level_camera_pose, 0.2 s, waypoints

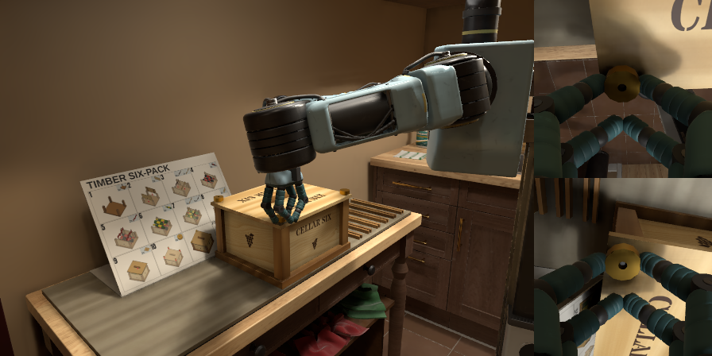R 31 335 1202, -5 100 -7, 83 0 -56, 21, tips 19 -19 131, 19 18 131, -19 7 127, -19 -7 127. L 35 336 850, 5 100 -6, 74 0 67, 21, tips 19 18 131, 19 -19 131, -19 -7 127, -19 7 127. Base. Camera 533, -1 27 96, 100 3 0
R508584551495600493583500444021t500500500i500500500m500500500r500500500 L509584463505600494574500567021t500500500i500500500m500500500r500500500 B500500500

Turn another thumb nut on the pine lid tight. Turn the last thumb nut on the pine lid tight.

R506584553491600498529500404006t500509497i500484493m500498499r500502499 L506584462500600492600500506006t499491497i500516495m500502499r500497499
